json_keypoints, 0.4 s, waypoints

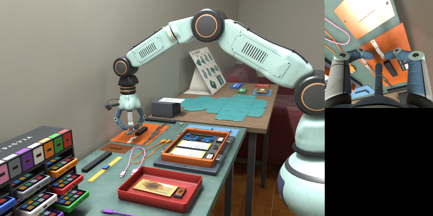R 595 -24 41, -2 0 -100, 49 -87 -1, 28, tips 0 -22 133, 19 11 133, -19 11 132. Base. Camera 43 994 445, 37 -89 -26, -93 -37 -3
{"arm": {"points": [597.8, -24.3, 161.3, 583.2, -3.3, 41.7, 606.6, -44.8, 41.0], "thumb": [0.0, -21.9, 132.6], "index": [19.2, 11.0, 132.8], "middle": [-18.7, 10.7, 132.2]}, "base": [0.0, 0.0, 0.000]}

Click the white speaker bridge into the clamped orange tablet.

{"arm": {"points": [596.9, -24.3, 124.2, 582.1, -3.2, 4.5, 606.5, -44.9, 3.9], "thumb": [0.0, -22.4, 132.5], "index": [19.4, 11.1, 132.9], "middle": [-18.8, 10.8, 132.1]}, "base": [0.3, 0.0, 0.000]}
